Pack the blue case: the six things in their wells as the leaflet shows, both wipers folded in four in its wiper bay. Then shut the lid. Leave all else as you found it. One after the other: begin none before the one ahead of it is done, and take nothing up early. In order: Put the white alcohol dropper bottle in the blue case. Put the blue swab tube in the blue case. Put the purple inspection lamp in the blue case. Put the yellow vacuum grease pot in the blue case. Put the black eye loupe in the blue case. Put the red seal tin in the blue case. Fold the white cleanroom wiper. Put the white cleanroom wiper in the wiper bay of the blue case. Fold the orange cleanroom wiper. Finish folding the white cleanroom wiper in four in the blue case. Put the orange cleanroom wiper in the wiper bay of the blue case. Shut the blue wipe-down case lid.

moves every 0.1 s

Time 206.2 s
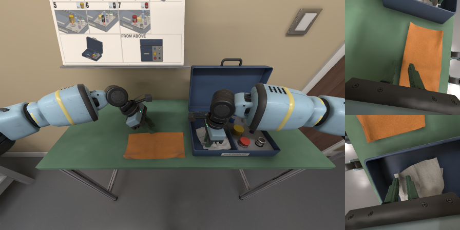C545 R541610319499600499500501600018e609544284 L480608335550587501501500400030e394552284 E500544

R495468499e497481501
R487468498500500502500
R471479495500499505500
R456493493500499507500
R450502491499500507500
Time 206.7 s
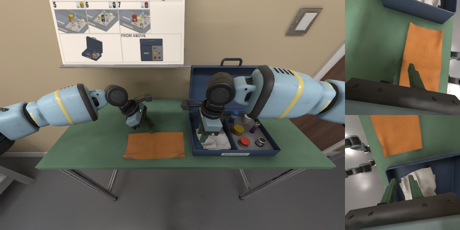C545 R528597317493600499499500600030e603538287 L480607335550587501501500400030e394552284 E500544

R449504491500500508500e473506513
R449506491500500508500e471504512
R450508490500500508500
R451510491500499509500
R451511491500499509500
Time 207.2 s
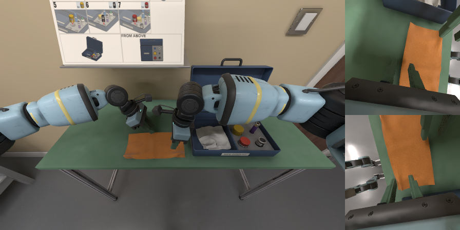C545 R501601312478598499499501600030e587543294 L480607335550587501501500400030e394552284 E500544

R452512491500500508500e470512507
R455512492501500507500
R464509493501500506500
R476506495500500505500
R488503498
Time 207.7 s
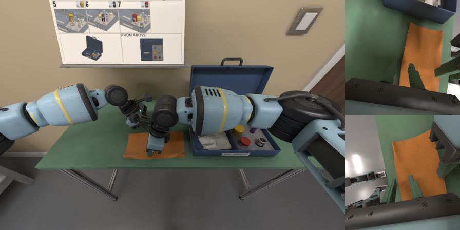C545 R479606308467594499498500600030e573549296 L480607335550587501501500400030e394552284 E500544

hold
hold
hold
hold
R500502500500500500508 L500502499
R498509498501500500500 L498509497499499499500
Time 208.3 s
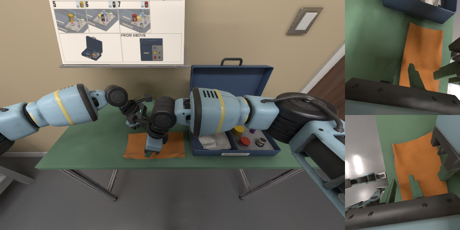C545 R478607308466594500498500600038e573550296 L480608335550587501501500400030e394552284 E500544

R496517496502500500500 L496517496497499499500
R496519496502500500500 L496520496
R499516498 L498518498
R500510500 L500511500
R500506501 L500509499
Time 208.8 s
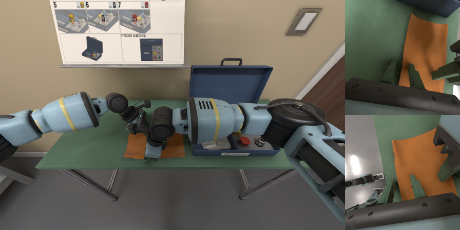C545 R477614307466594502498497600038e571554297 L478614334551586499502498400030e393557283 E500544

R500506505500500500500 L500508496
R500505509499500500493 L500507493499500501493
R500505511 L500506493
R500504509499500500493 L499506494500500501493
R501504505
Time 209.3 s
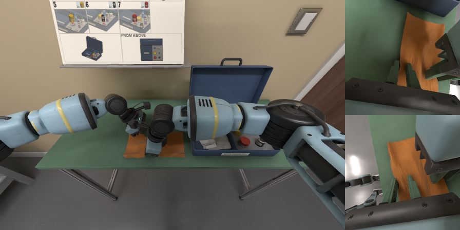C545 R477614311465594502498497600026e571554296 L478614331551586499502498400018e392557282 E500544

R501504502500500499493 L499505498500500501493
hold
R501505500499500499493 L500505500500500501496
hold
R501505500499501500495 L499505499499501501497
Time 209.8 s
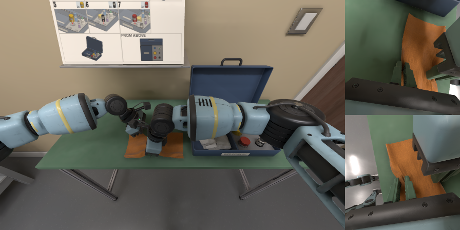C545 R477614311465594502498497600008e571554296 L478614331551586499502498400002e392556282 E500544

R500504500
R500504500499500499497 L500505499499500500497
hold
hold
L500505500500500501504
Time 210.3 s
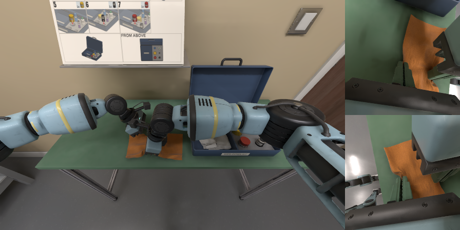C545 R477614311465594502498497600003e571554296 L478614331551586499502497400002e392557282 E500544

R501505499499500500497
hold
hold
R501505499499500499504
hold
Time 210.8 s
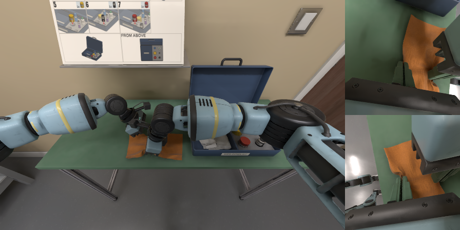C545 R477614311465594502498497600003e571554296 L478614331551586499502498400002e392557282 E500544

hold
R501496499500500499500 L500497500501500501500
R502487499 L501488500502500501500
R502478499501501499500 L502478501504501501500
R502474499 L501475500505501501500
